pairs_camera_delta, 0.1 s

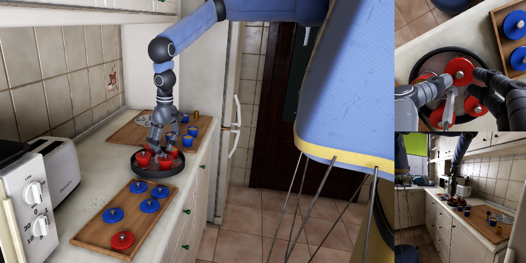R -123 63 1056, -4 92 38, -66 26 -71, 28, tips 0 -24 177, 15 29 178, -15 23 178. Base. Camera 1462, 4 -93 -38

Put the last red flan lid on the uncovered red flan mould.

position x=-8 y=+3 z=-44 rotation rx=+0.1 ry=-4.3 rz=-1.7 grip=-3 thumb thumb_x=+0 thumb_y=+1 thumb_z=+0 index index_x=+0 index_y=-4 index_z=+0 middle middle_x=+0 middle_y=-1 middle_z=+0 | base forward=+0 left=+0 turn_left=+0.0
